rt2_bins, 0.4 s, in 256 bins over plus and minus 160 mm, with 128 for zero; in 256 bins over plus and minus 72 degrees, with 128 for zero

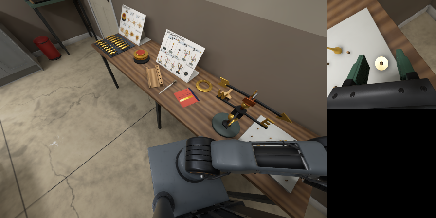R -96 -592 102, 8 -73 -68, -99 -11 0, 56. Base. Camera 8 151 786, 52 -12 -84, -22 -98 0

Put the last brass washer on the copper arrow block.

0 136 119 95 128 128 128 103 128 128 128
